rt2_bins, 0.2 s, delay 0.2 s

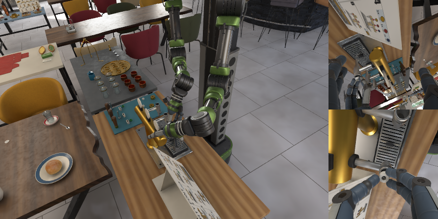R 447 242 217, 6 -1 -100, -97 -22 -5, 11, tips 0 -15 145, 12 13 147, -12 12 146. L 584 360 293, 7 -54 -84, 83 -44 35, 126, tips 0 75 146, 12 -74 147, -12 -74 147. Base. Camera 893 893 1003, -39 -65 -66, -82 57 -8

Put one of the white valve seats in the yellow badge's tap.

0 127 127 125 128 128 128 255 128 128 128 128 128 128 128 128 128 128 128 128 128 128 128 0 128 128 128 128 128 128 128 128 128 128 128 128
